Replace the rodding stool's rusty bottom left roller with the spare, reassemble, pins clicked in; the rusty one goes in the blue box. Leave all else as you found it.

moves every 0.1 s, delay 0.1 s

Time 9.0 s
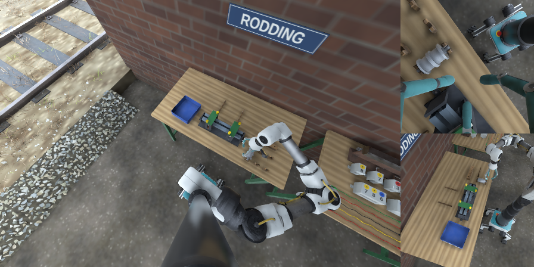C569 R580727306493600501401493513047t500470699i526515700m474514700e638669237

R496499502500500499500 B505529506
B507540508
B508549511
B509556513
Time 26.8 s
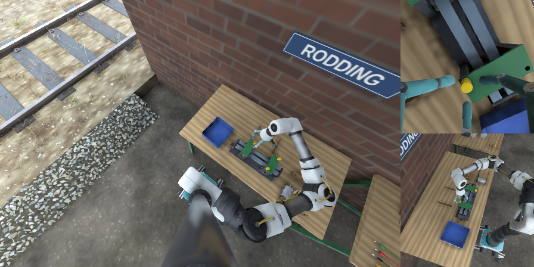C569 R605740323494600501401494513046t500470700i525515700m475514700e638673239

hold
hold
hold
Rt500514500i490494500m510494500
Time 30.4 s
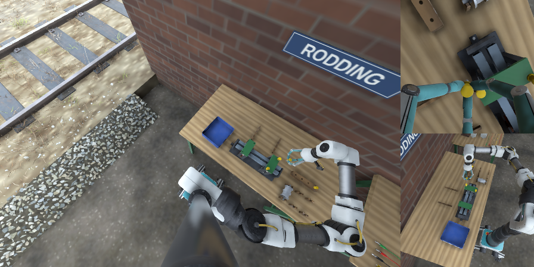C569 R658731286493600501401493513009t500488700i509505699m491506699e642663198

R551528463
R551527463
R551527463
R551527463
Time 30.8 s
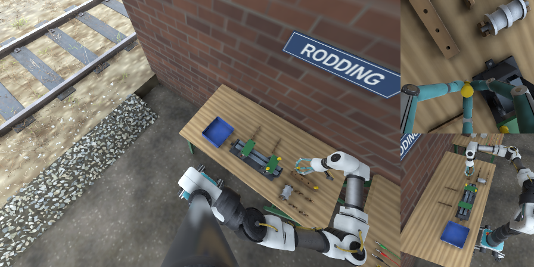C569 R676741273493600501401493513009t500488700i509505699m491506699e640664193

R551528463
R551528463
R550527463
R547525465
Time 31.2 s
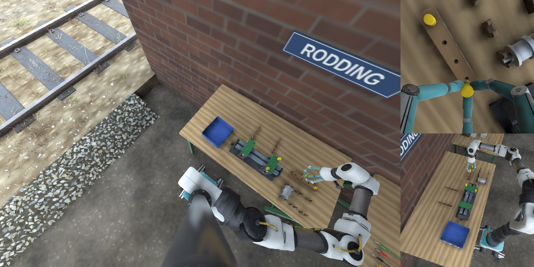C569 R693751261493600501401493513009t500488700i509505699m491506699e640667193

R539521471
R529515478
R516508487
R506503494
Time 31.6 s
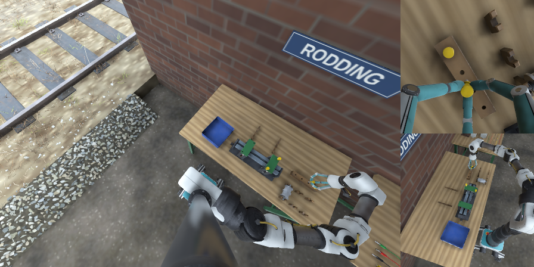C569 R705758253493600501401493513009t500488700i509505699m491506699e640669197

hold
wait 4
R498497500
hold
hold
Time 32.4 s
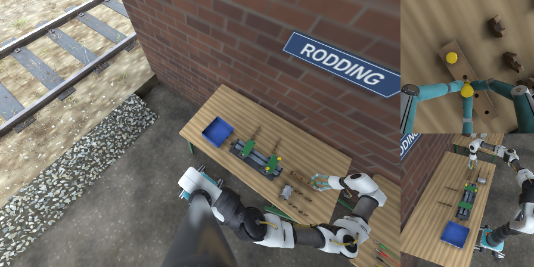C569 R706758253494600501401494513009t500488700i509505699m491506699e640669197

hold
R498504500
R499510500500500499500
R498515500
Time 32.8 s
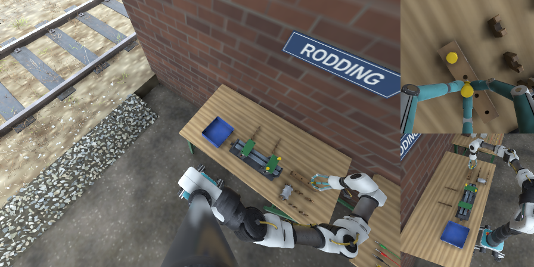C569 R706759253494600501401494513009t500488700i509505699m491506699e640670197

R498515499
R498518499
R498519499
R498515500t500502500i497498500m503497501
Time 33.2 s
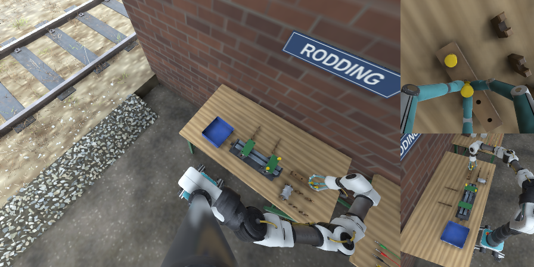C569 R706766252494600501401494513009t500488700i509505699m491506699e640672198

Ri495497500m504496501
Rt500503499i493496500m505495501
Rt500506499i491494499m508494499
Rt500508497i489494497m509493496
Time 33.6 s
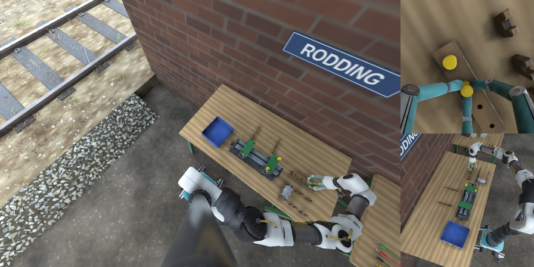C569 R706768252495600501401494513010t500487700i509505702m490505702e640673199

Rt500510497i488493495m511493494
Rt500505498i494497497m505497497
Rt500499500i501500500m500500501
Rt500498500m499501501
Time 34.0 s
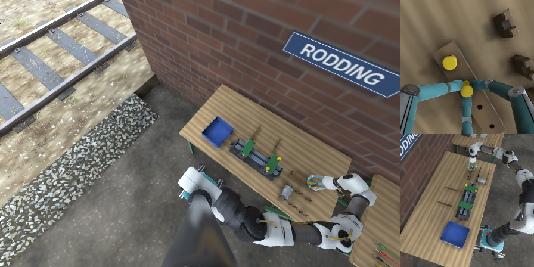C569 R706768252495600501401494513012t500486700i510506701m490505702e640673199

Rt500498500i502501500m499501500
Rt500498500i502501500m498501500
Rt500497500i503502500m497501500
Rt500493500i507504499m492505499
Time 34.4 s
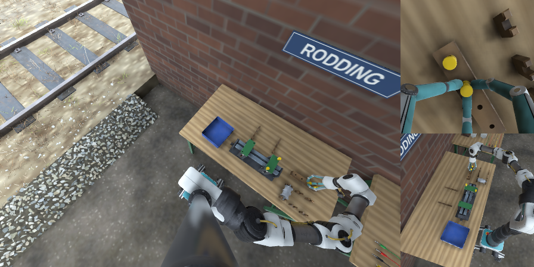C569 R706768252495600501401494513016t500484700i512507702m488506702e639673199

R498498500t500489499i510506498m490506498
Rt500486499i513507498m488508498
Rt500488499i511506499m490506499
Rt500494500
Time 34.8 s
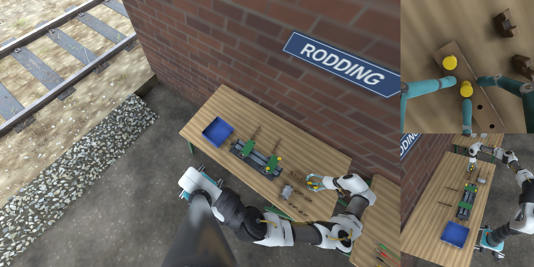C569 R706768252495600501401494513046t500469699i525514700m475514700e639673199

Rt500499500
R498492500t500502500
R498482500
R497468500t500501500
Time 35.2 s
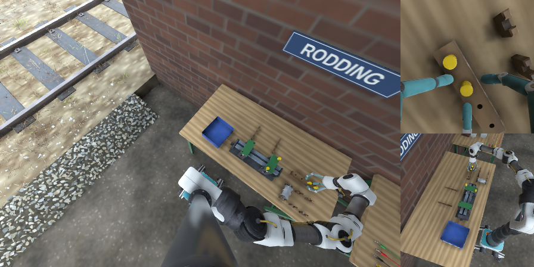C569 R706766252495600501401495513051t500468699i528516700m472516700e639673198

R496456500
R485454504
R467460508
R450469513e496485474
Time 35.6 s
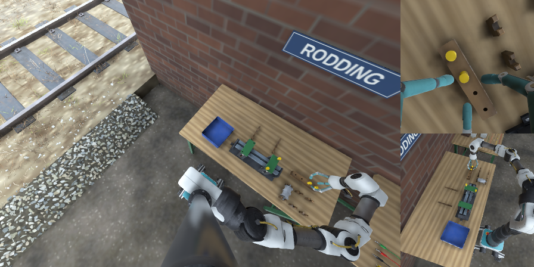C569 R702753254495600501401495513051t500469699i528516700m472516700e639667193

R441475515e495486474
R437479516
R436481517
R436481517
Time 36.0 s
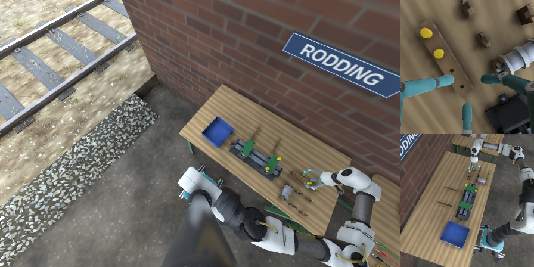C569 R683746259496600501401496513051t500469699i528516700m472516700e637663184

R436481517
R436481517
R436481517
R436481517
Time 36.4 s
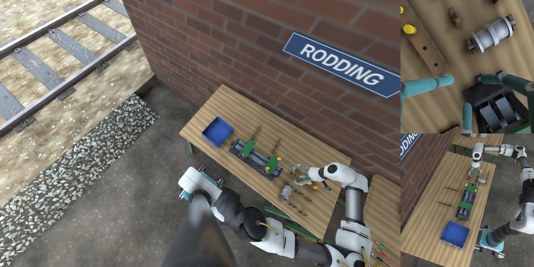C569 R659739266496600501401495513051t500469699i528516700m472516700e637661180

R436481517
R436482517
R437481517500500502500
R438482516
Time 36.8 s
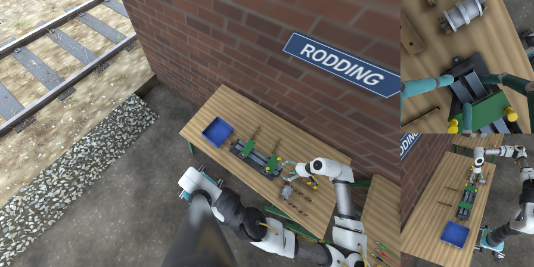C569 R639734271495600501401495514051t500469699i528516700m472516700e637661182

R440482516
R447484514e505499515
R457487511
R470491507
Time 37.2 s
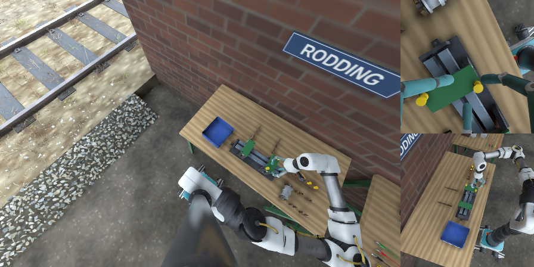C569 R622729276494600501401494513051t500469699i528516700m472516700e639662187

R482495503
R492497501
hold
hold
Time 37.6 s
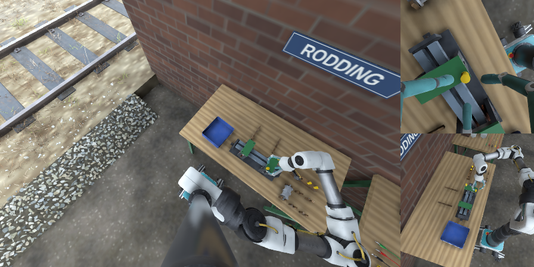C569 R620728276494600501401494513051t500469699i528516700m472516700e640662189

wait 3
R499499500
hold
hold
R499511500t500502500i496498499m504498499
R499523499t500511498i486492497m515492496
R499531499t500504499i495497499m506497498
